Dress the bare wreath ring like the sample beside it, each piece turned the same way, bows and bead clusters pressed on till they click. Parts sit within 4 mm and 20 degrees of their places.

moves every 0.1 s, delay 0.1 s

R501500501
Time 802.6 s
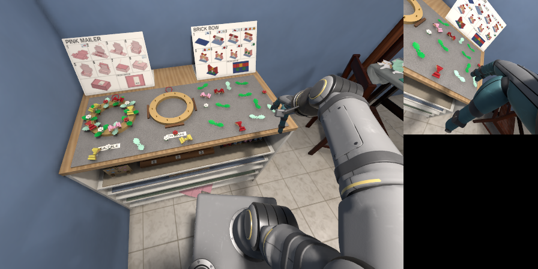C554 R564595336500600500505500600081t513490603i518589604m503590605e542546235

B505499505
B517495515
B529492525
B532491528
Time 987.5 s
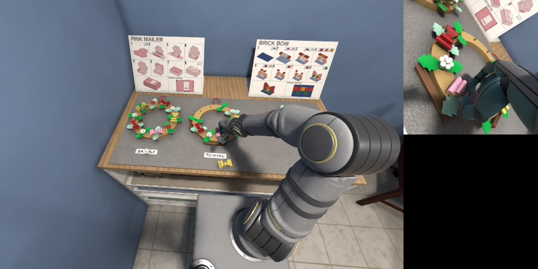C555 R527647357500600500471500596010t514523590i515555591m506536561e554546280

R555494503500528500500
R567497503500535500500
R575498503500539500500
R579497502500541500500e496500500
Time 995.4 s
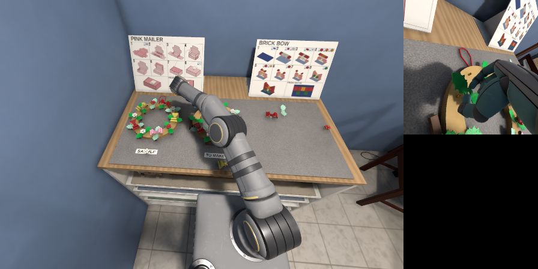C555 R500646399500600500586500551006t514526590i515552591m506536557e520588317

R501515502
R501512501
R501509500
R501508500
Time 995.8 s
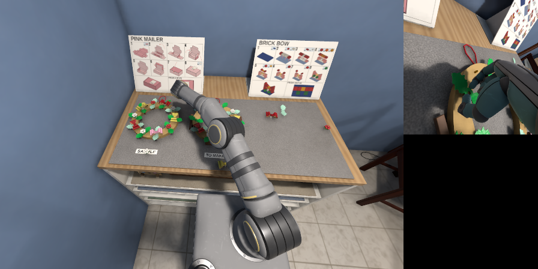C555 R500651399500600500586500551006t514526590i515552591m506536557e520591318

R501507500
R501506500
R501504500m500501499
hold
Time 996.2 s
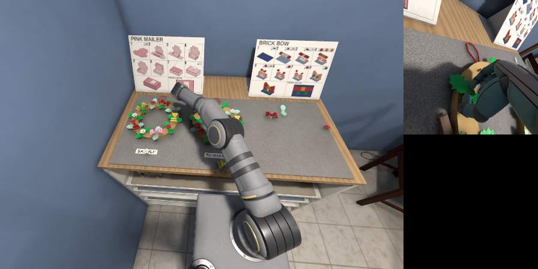C555 R500654400500600500586500551005t514526590i515551591m506536557e519592318

hold
Rm500500501
hold
hold
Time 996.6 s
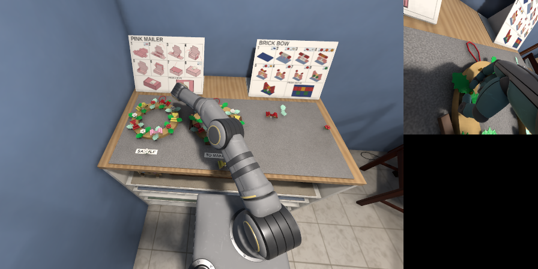C555 R500654400500600500586500551006t514526590i515551591m506537556e520592318

hold
R502499500
hold
hold
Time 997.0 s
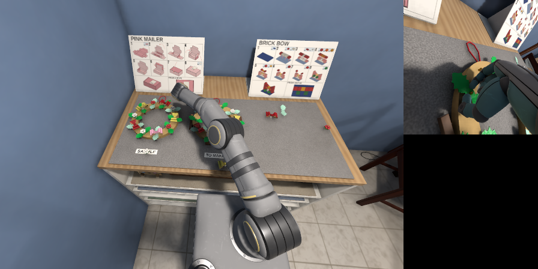C555 R500654400500600500586500551006t514526590i515551591m506537557e520592318

hold
Ri500499500
Rt500501500
Rt500499500i500501500
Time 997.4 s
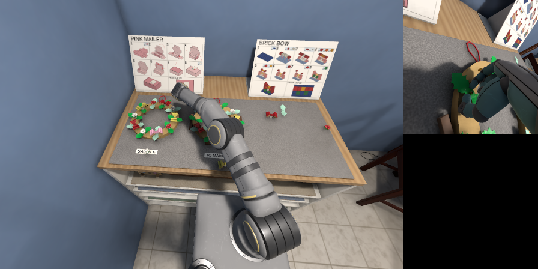C555 R500654400500600500586500551006t514526590i515551591m506537557e520592318

Rt500498500i500502500
Rt500498500i500503500
Rm500500501
Ri500502500m500500503
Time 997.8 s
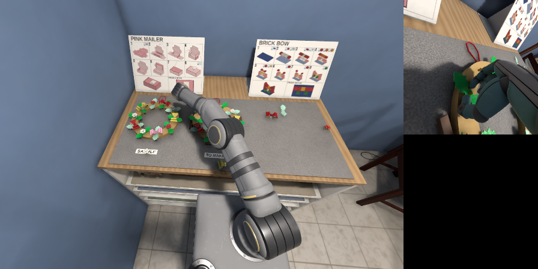C555 R500654400500600500586500551008t514524590i515553591m506537557e520592318

Rm500500504
R502497500m500500504
R505486500500501500500i499501501
R512475500501502500500
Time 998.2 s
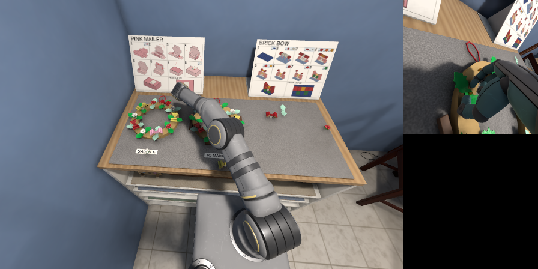C555 R500654400500600500586500551009t514524590i515554591m506537561e520592318

R532470501503504501500
R554472502504507502500e538459495
R573480502505509503500m500500501
R582489502506510504500
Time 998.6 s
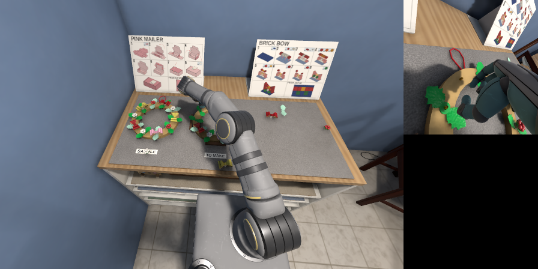C555 R511646400499600503588499547010t514524590i514555592m506537562e525584318

R585495502507510503500
R586498502507510503500
R587499502507510503500
R587499502507510503500e537488492
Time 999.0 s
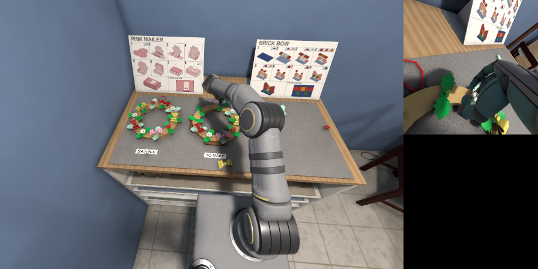C555 R537644402496599511593499537010t514524590i514555592m506537562e539573315

R587500502507511502500
R587500503507511502500
R586500503507511502500
R586500503507510502500
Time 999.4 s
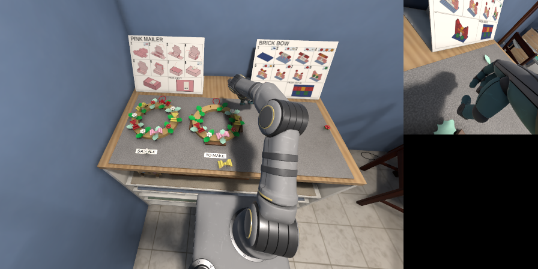C555 R564644403495598519597500526010t514524590i514555592m506537562e550569312

R586500502507510501500
R586499503507510501500e532512499
R586500502507510501500e533517501
R584502503507510501500e531523502
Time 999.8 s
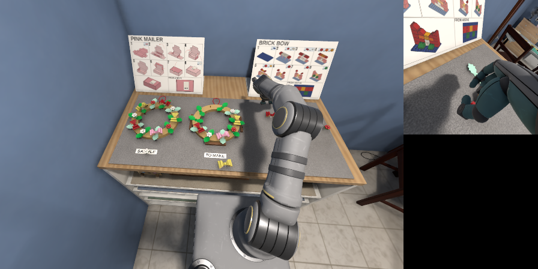C555 R591644404496596526599500515010t514524590i514555592m506537562e559572312

R572509502507509500500e526525504
R556515501506507500500
R535514500
hold
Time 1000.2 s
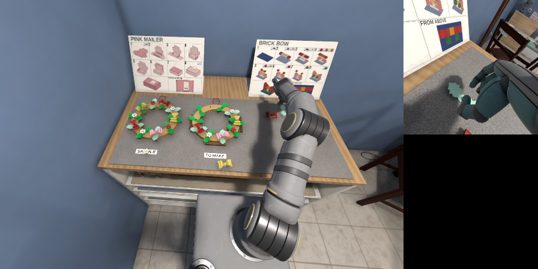C555 R613647405498594533600500506010t514524590i514555592m506537562e568579313

hold
hold
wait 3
R500500500500501500500
R499500501
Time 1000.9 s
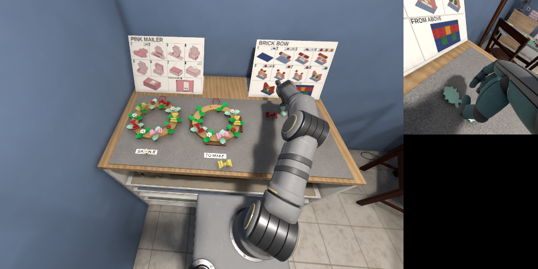C555 R616648405498594534600500505010t514524590i514555592m506537562e570582313

hold
hold
hold
R499511500
R499523501
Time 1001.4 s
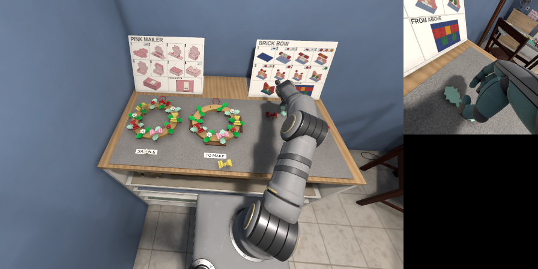C555 R616648405499594534600500504010t514524590i514555592m506537562e570582314

R499529501
R499526501
R499519500
R500513500
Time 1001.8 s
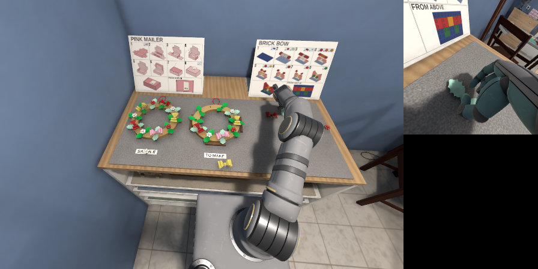C555 R615655406498594534600500504010t514524590i514555592m506537562e570586315

R500508500
hold
hold
Rt500503500i500497500
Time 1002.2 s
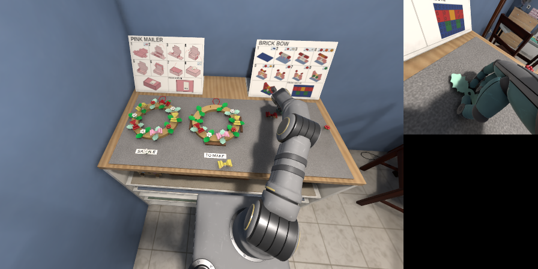C555 R615659406499594534600500504010t514524590i514555592m506537562e569587316

Rt500505500i500495500
Ri501495500
Ri501495500
Rt500498499i500499499
Rt500501498i500497498m500500498
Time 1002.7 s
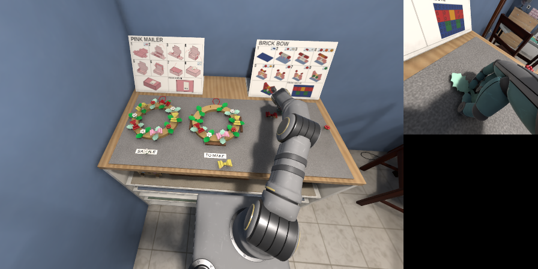C555 R615659406499594534600500504005t515527591i515552592m506537562e569587316

Rm500500497
hold
Rm500500497
Rt500502500m500500497
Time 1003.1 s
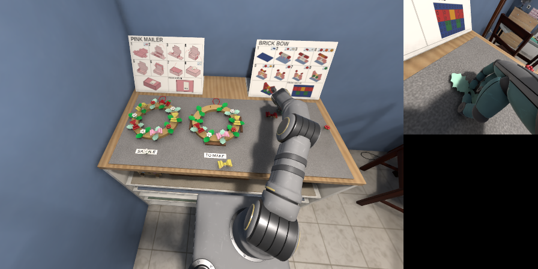C555 R615659406499594534600500504006t514526590i515551591m506537560e569587316

Ri500498500
hold
hold
R498488500500499500500i500497499
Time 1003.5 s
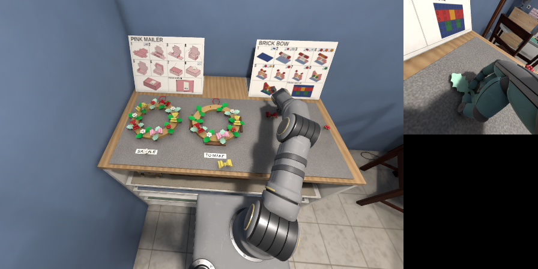C555 R615659406499594534600500504006t514526590i515551592m506537557e569587316

R493475500
R475463500500498500500
R455460500500498500500
R435468500500497500500e475465491
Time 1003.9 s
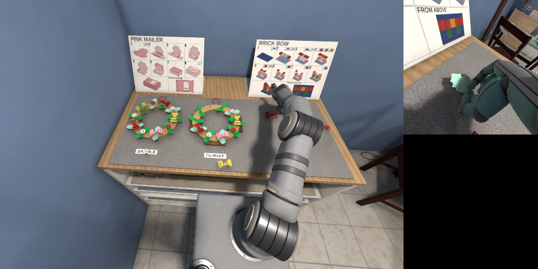C555 R611652406498594534600500505006t514526590i515551592m506537557e568583315

R424478500500496500500e472470493
R419489500500496500500
R416495500500496500500
R415499499499496500500
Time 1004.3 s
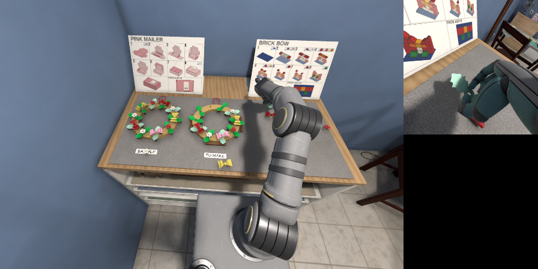C555 R591645406497594534600500509006t514526590i515551592m506537557e560573312

R415500499499496500500
R415500499499496500500
R415499500500496500500e470501503
R415500500500495500500
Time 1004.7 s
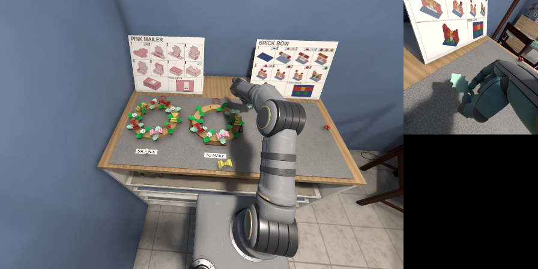C555 R561645406496594534599500514006t514526590i515551592m506537557e549570313

R416500500500495501500
R416500500500495501500
R418500499500496501500
R426501499500496500500
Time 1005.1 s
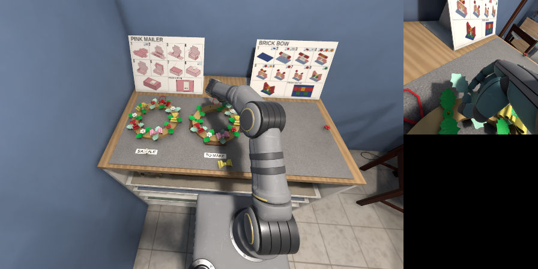C555 R537645406494594534598500518006t514526590i515551592m506537557e539572314

R439502499
R460502499500498500500
hold
R493500500
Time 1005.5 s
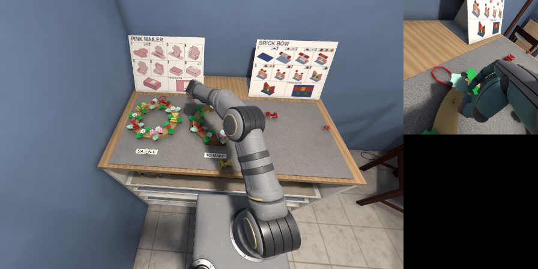C555 R515645405493594533598500521006t514526590i515551592m506537557e529577316

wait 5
R502499500
hold
hold
R501502506500501500500
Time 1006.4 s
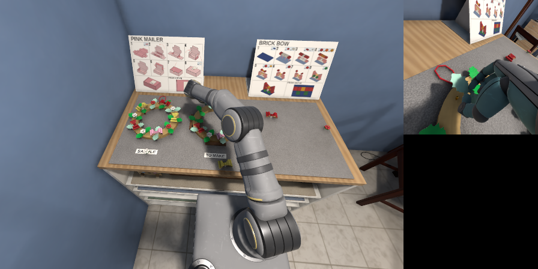C555 R514645405493594533598500522006t514526590i515551592m506537557e528578316

R500506511500502500500
R499511511500503500500
R499513507500503500500
R500514503
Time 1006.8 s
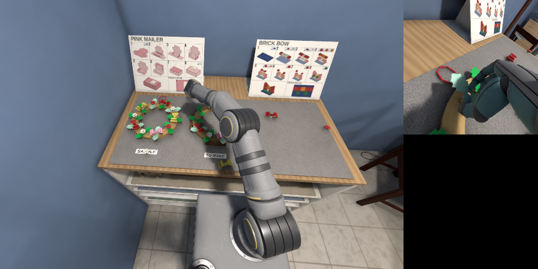C555 R514647408493594533598500520006t514526590i515551592m506537557e527582317

R501513501
R501511500
R501509500
R501508500
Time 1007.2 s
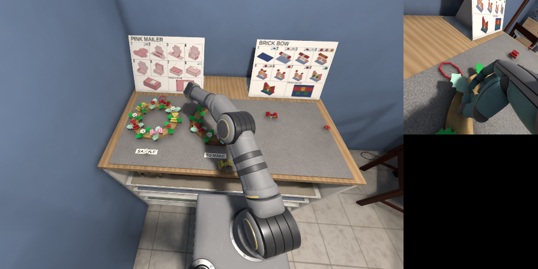C555 R514651408494594533598500518006t514526590i515551592m506537557e526586319

R501508500
hold
hold
hold
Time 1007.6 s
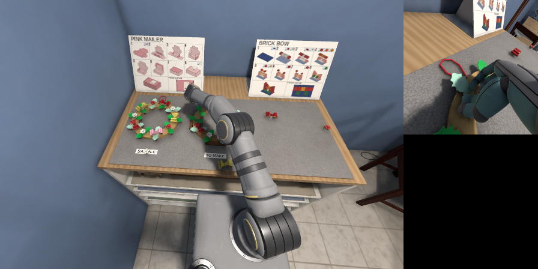C555 R514654408494594533598500518006t514526591i515551592m506537557e526587319

hold
Rt500501500i500499500
Rt500501500i500499500
Rt500499500i500501500
Rt500498500i500502500
Rt500497500i500503500
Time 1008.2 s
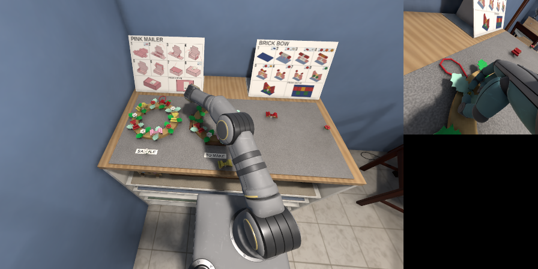C555 R514654409494594533598500518006t514525591i515551592m506537557e526587319

Rt500498500i500504500m500500502
Rm500500503
Rm500500504
hold
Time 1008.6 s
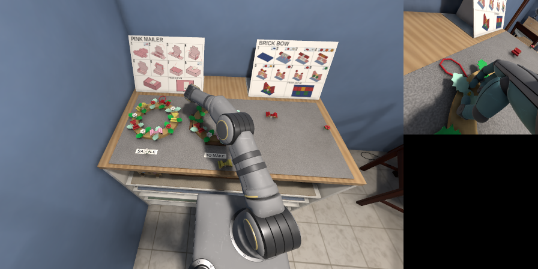C555 R514654409494594533598500518010t514523591i515555592m506537559e526587319

Rm499500502
R502493499500499500500
R505482499499497500500m500500501
R517473498498492500500i499501500e520472494
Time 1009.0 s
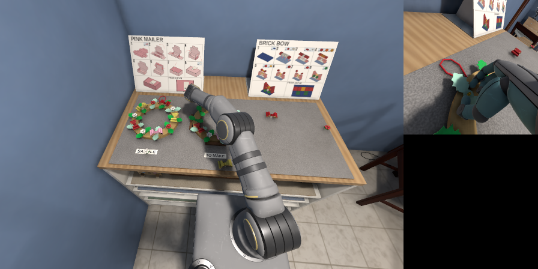C555 R514653408494594533598500519010t514523591i515555592m505537562e526587319

R537470495496484499500e535458488
R557475492494477498500e548451482
R571484488492471497500
R577492486491468496500
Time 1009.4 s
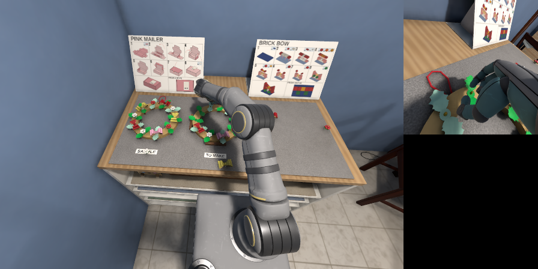C555 R526645407490595528593500536011t514523591i514556592m506537562e534575316

R580497486491466495500
R581498486492466494500
R582499487493466494500
R581499486493466493500
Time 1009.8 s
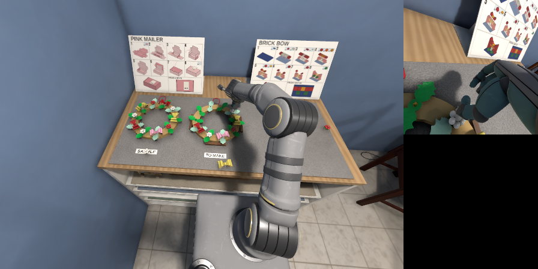C555 R550644403488598514575500567011t514523591i514556592m506537562e551564308

R581499487494465492500e558502478
R580500486495465492500e563511477
R579499487496466492500e566520476
R573501488497469492500
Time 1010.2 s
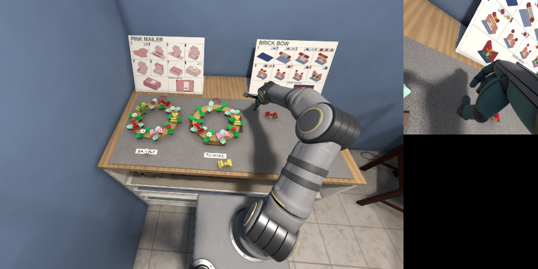C555 R575644398492600503545500589011t514523591i514556592m506537562e568564302

R562504489498474493500
R545507492499481494500
R526506495
hold
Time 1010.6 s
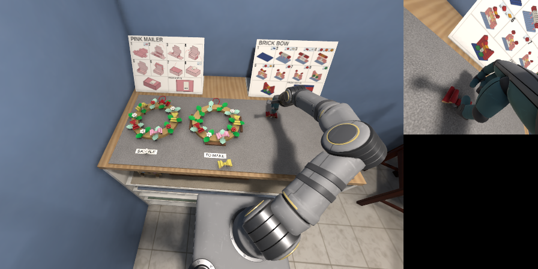C555 R593645395499600500521500598011t514523591i514556592m506537562e584571296

hold
R501500500500499500500
hold
hold
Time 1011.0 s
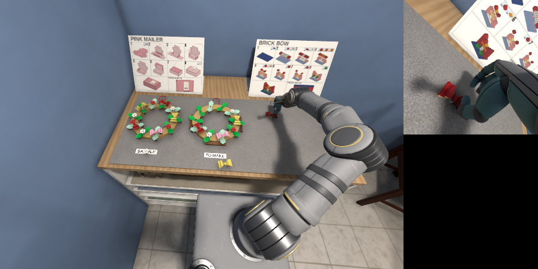C555 R596646395500600500516500599011t514523591i514556592m506537562e587573295

hold
R499511501
R499521501500499500500
R500526501
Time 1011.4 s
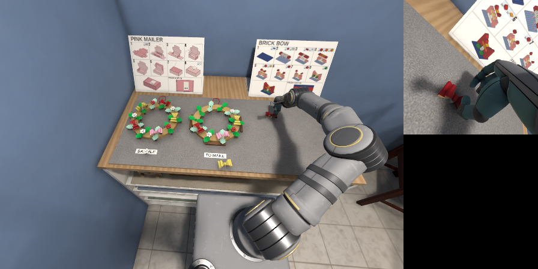C555 R596647395500600500516500599011t514523591i514556592m506537562e587573295

R500524501
R501519500
R500514500t500503500i500497500
R500509500t500505500i501495500
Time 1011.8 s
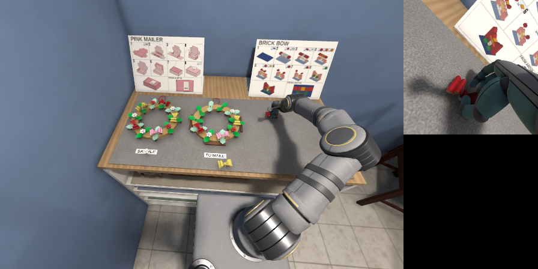C555 R596655395500600500515500599011t514523591i514556592m506537562e587576297

Ri501495500
Ri501495500
Ri500495500
Rt500501500i500495500
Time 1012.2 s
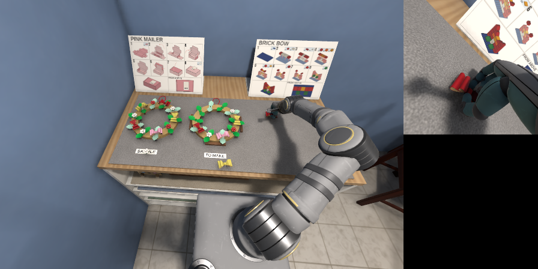C555 R596656395500600500515500599004t514527591i515550592m506537562e587577298

Rt500500498i500497498
R500500500t501507495i502492494m500500498
Rt502514492i503487491m500500497
Rt502515492i503487491
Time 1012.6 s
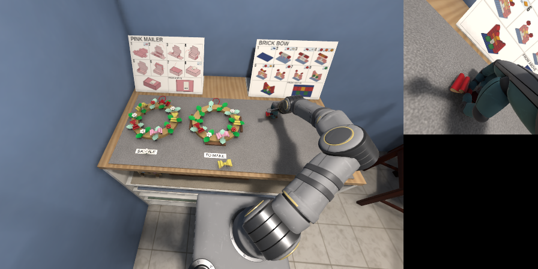C555 R596656395500600500515500599003t514527590i515548591m506537562e587577298

R499498500t502517492i503485491m500500497
R498489500
R494477501500501500500m500500497
R479466504500503500500t502516491
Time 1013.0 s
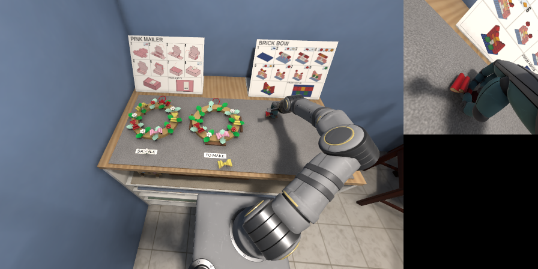C555 R595655395500600500515500599002t514528590i515548592m506537558e587577297

R462462508500504500500e477475502
R443468511500506500500i503484489m500500498e467474508
R432479513500506500500
R426488514500507500500
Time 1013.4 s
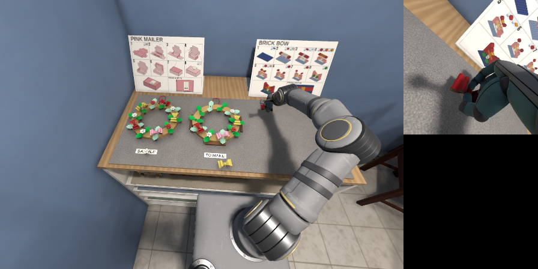C555 R583644397500600500520500598002t514528590i516548592m506537555e581570298

R424495515500507500500m500500498
R423497515500507500500
R422499515500507500500
R422499515500508500500e459506522
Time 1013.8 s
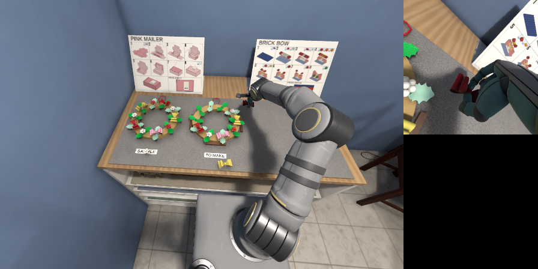C555 R560642402500600500527500596002t514528590i516548592m506537553e567565303

R424500515500508500500
R434503513500507500500
R448506510
R467506506501503500500
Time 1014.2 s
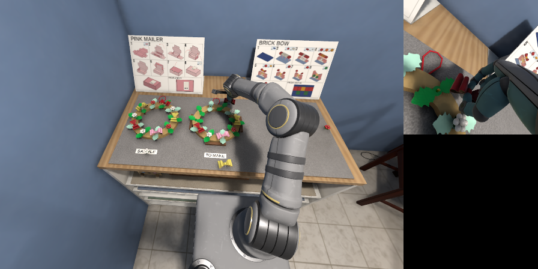C555 R536643406500600500535500594002t514528590i516548592m506537553e554568310

hold
hold
R500500500500500500500
hold
